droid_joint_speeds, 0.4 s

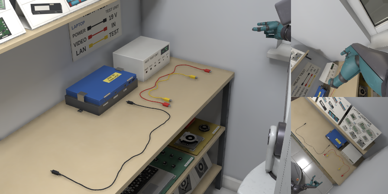R joints 57 111 36 60 -57 37, 537 -413 385, 88 46 -13, 44 -89 -15, 59, tips 15 -6 122, 16 100 120, 7 36 87, -9 32 78, -19 32 71. Torso joints 578. Base. Camera -493 1104 1074, 66 -55 -51, -65 -76 -2

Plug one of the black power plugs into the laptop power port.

[-0.41, 0.05, -0.051, -0.48, -0.11, 0.44, 0.60, 0.000, 0.034, 0.000, 0.001, -0.023, 0.004, 0.000, 0.000, 0.000, 0.000, 0.000, 0.000, 0.000, 0.000, 0.000, 0.000, 0.000, 0.000, 0.000]
